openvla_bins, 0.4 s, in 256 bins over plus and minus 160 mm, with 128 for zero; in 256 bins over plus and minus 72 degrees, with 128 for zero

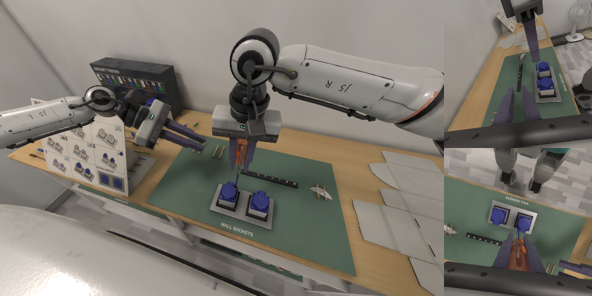R 47 46 402, 0 68 74, -98 -13 12, 25. L -67 -14 460, 83 37 41, -12 84 -52, 20. Base. Camera 545, 0 -68 -74

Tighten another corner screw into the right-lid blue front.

128 130 130 128 81 77 0 128 128 128 128 128 128 40 128 128 128
